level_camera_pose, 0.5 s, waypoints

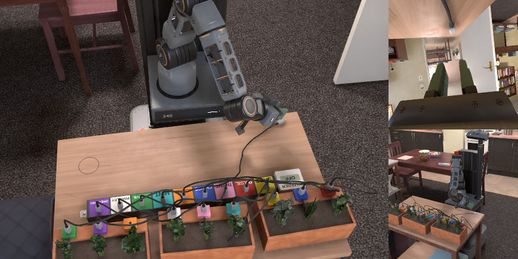R 263 1033 879, 71 55 44, -53 2 84, 24. Base. Camera 1886, 0 79 61, 100 0 0
R566758470571555544447502584024 B500500500

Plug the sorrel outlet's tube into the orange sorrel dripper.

R569769473572554544448501585024
